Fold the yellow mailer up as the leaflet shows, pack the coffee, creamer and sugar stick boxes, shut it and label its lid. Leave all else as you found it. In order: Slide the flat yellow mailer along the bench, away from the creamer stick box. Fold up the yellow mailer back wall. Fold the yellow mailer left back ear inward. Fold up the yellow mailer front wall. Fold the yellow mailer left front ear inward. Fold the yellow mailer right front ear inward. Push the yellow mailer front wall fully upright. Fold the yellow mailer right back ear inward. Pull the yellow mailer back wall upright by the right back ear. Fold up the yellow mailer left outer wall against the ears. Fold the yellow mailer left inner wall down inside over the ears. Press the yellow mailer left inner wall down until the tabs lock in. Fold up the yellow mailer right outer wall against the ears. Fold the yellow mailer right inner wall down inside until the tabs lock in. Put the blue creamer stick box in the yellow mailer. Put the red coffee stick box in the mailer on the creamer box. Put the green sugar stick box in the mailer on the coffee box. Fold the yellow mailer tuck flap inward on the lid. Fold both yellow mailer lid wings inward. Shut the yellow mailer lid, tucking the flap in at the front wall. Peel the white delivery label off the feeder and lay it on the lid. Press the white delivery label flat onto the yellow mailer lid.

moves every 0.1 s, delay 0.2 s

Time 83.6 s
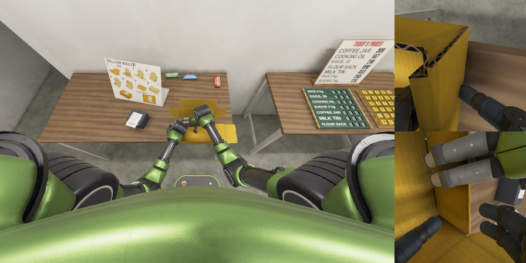C566 R475703355429569512430429494042t500470645i512529646m488529647e544651270 L467720343519595525402520500003t500505643i512485645m488485645e444654249 E500566

R493525499t500497502i500502501m500503501
R499516499
Rt500492502m500505501
Rt500496500
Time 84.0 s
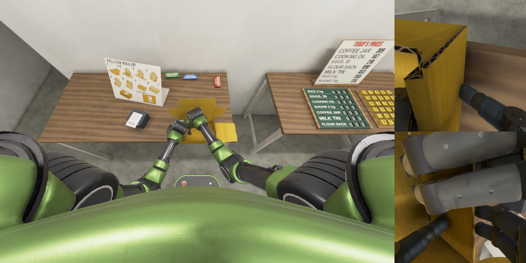C566 R468712355429569512430429495032t500476645i512525646m488524646e540650274 L467720343519595525402520500003t500505643i512485645m488485645e444654249 E500566

R501500499t500499500i500501500
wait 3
R501499499 L500499498
R502498498 L501498497
hold
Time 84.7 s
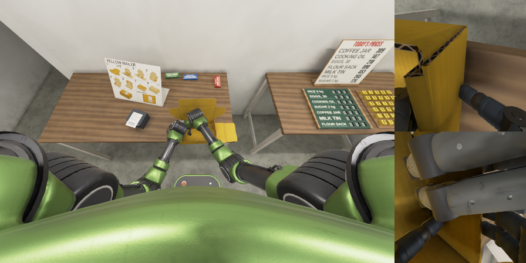C566 R468713355429569512430429495040t500471646i512528647m488528647e539650274 L467720343519595525402520500003t500505643i512485645m488485645e444654249 E500566

L501498498
hold
Lt500479488m500521490
hold
Rt500502500i500499500m500499500
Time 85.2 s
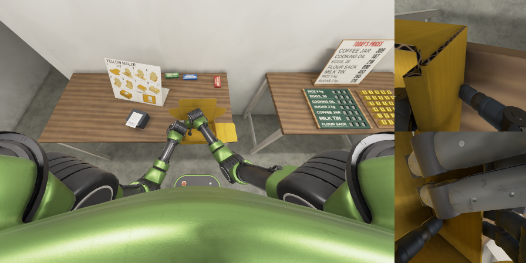C566 R469713355429569512430429495040t500471646i512528647m488528647e540650273 L467720342519595525402520500003t500505643i512485645m488485645e444654248 E500566

R501499500500499501500t500506500i500495500m500495500
R502499500500498501500
R503499501500497500500t500505500i500495500m500495500
R503499501500496500500t500503499i500498499m500498499
Rt500506498i500495499m500496499
R502500500t500502500i500498500m500499500
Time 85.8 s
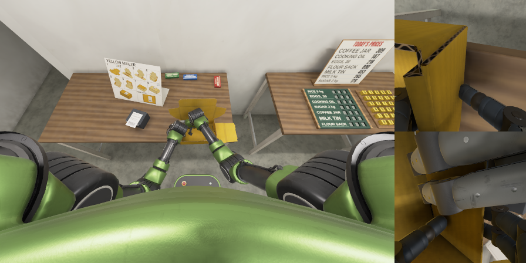C565 R469713355428568511431428493030t500477646i512524647m488523647e540650274 L467720342519595525402520500003t500505643i512485645m488485645e444654248 E500566

Rt500504499i500497500m500497500
Rt500499501i500500501m500501501
Rt500504500i500496500m500496500
Rt500503501i500496500m500496500
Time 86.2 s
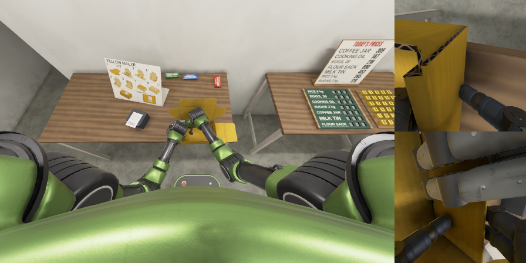C566 R470713356428568509431428492022t500481645i512520646m488521646e540650275 L467720342519595525402520500003t500505643i512485645m488485645e444654248 E500566

R500499499t500504500i500495500m500495500
Rt500504500i500495500m500496500
Rt500499500i500495500m500501500
Rt500501500i500499500m500499500
Rt500505498i500497499m500497499
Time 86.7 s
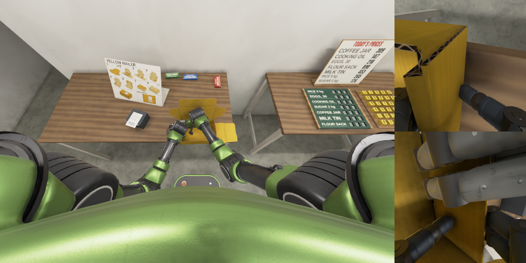C566 R470713356428569509431428492016t500484646i512516647m488517647e540650275 L467720342519595525402520500003t500505643i512485645m488485645e444654248 E500566

Rt500509497i500495498m500494498
hold
Ri500494498m500494498
hold
hold
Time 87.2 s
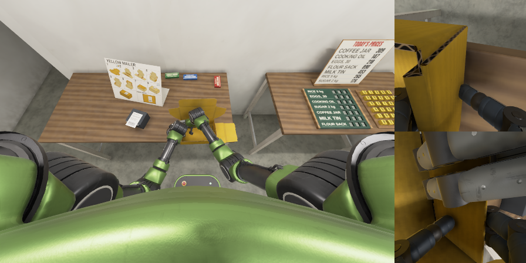C566 R470713356428569509431428492013t500485645i512515647m488516646e540650275 L467720342519595525402520500003t500505643i512485645m488485645e444654248 E500566

hold
Lt500485492i500513495m500515493
Lt500496498i500504499m500505498
Lt500501500i500499500m500499500
Lt500502500i500498500m500498500
Lt500503500i500497500m500497500
Lt500505500i500496500m500496500
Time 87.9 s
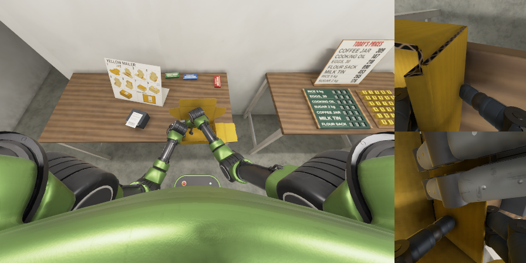C566 R470713356428569509431428492013t500485645i512515647m488516646e540650275 L467720342519595525402520500005t500507643i512484645m488484645e444654248 E500566

Lt500513501i500493501m500494501
Li500496501m500496501
Lt500509502i500499501m500499501
hold
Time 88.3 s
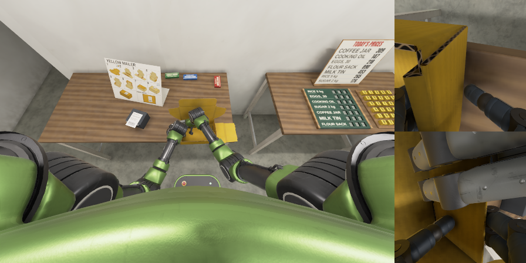C566 R470713356428569509431428492013t500485645i512515647m488516646e540650275 L467720342520595525402520500020t500516644i512479646m488479646e444654248 E500566

hold
hold
L501495499
L505476498499498501500
L509456497498496503500t500499500
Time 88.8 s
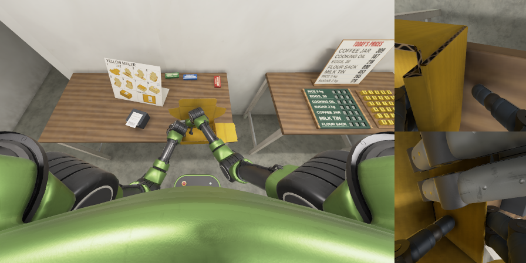C566 R470713356428569509431428492013t500485645i512515647m488516646e540650275 L467720342520595525402520500026t500522646i512479646m488479646e444654248 E500566

L507442494496497505500t500494498i500504499m500504499
L502443491494498506500t500498500i500502500m500502500
L496463492493500505500t500493498i500505499m500505499
L492485495492501504500t500501501i500499501m500499501
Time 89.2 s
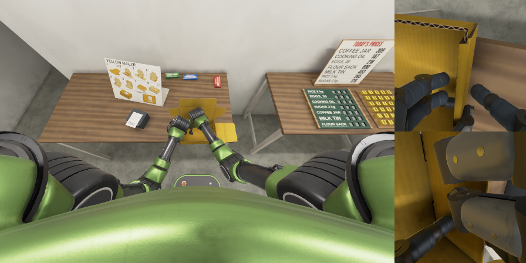C566 R470713356428569509431428492013t500485645i512515647m488516646e540650275 L469705341515596523401516496022t500519645i512480646m488480646e444654250 E500566

L490501497491501503500t500502501i500500501m500500501
L490505498492501502500
L494504499
L497502499498500501500
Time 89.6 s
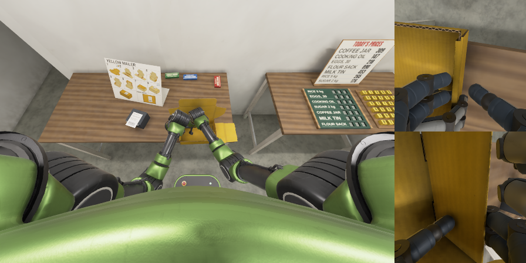C565 R470713356428569509431428492013t500485645i512515647m488516646e540650275 L467700339511599513401511496020t500519645i512481647m488481647e446654253 E500566

hold
hold
hold
L500500500
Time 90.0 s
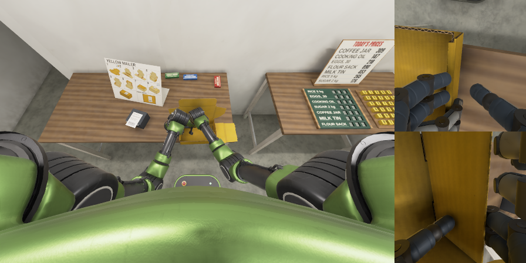C566 R470713356428569509431428492013t500485645i512515647m488516646e540650275 L465701339510599510401510495021t500520646i512481647m488481647e446654254 E500566

L499502501
L499505501
L499509500
L500511499
L500512498
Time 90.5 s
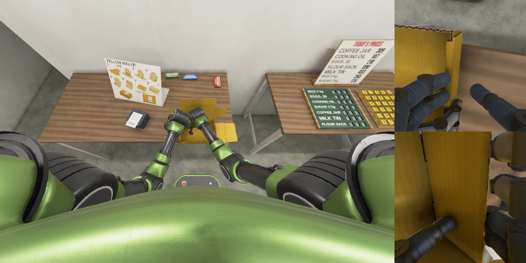C566 R470713356428569509431428492013t500485645i512515647m488516646e540650275 L465702340510599510401510495021t500520646i512481647m488481647e446654255 E500566

L500514498
L499517498i500499502
L499517498i500498503
Lm500499500
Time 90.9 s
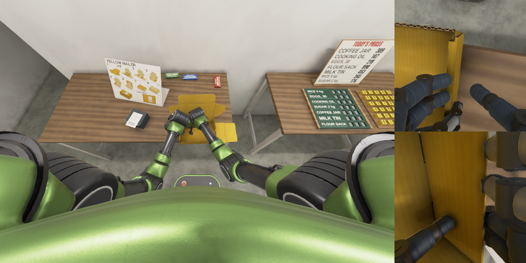C565 R470713356428569509430429491014t500485645i512515647m488516646e539650275 L465704340511599510401511496021t500520646i512482644m488482647e446654255 E500566

hold
Li500496505
Li500496506
Li500495507m500498501
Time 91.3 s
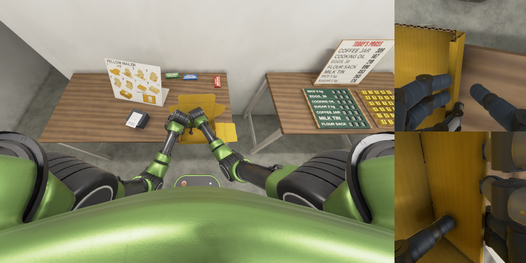C565 R469713357428569509430429492014t500484645i512514647m488516646e539649276 L465704341512599510401512496020t500520646i512483643m488482646e446654255 E500566

Rt500504499i500497499m500498500
Rt500501500i500499500m500499500
Rt500499500i500502500m500502500 Li500494508m500498501
Rt500498500i500503500m500503500 Lm500499500
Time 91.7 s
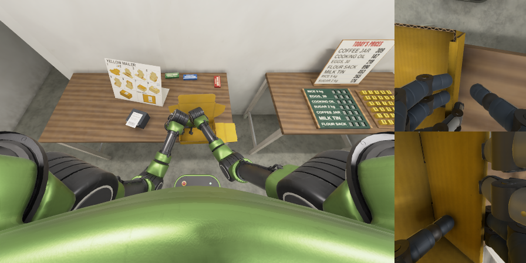C565 R469713357428569509430429492014t500484646i512515647m488516647e539649276 L465704341512599510401513496021t500520646i512483644m488481647e446654256 E500566

Li500492508m500501500
hold
Rt500500499 Li500491507
Rm500500499 Li500490507
